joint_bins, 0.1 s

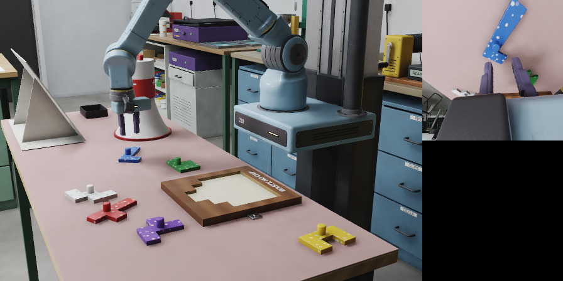R joints -7 46 -13 103 7 39 58, 580 -21 83, 0 0 -100, -99 -11 0, 30. Torso joints 497. Base. Camera 963 1261 446, -43 -85 -29, -89 46 -1

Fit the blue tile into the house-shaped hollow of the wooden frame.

127 131 127 126 128 129 130 108 128 128 128 128
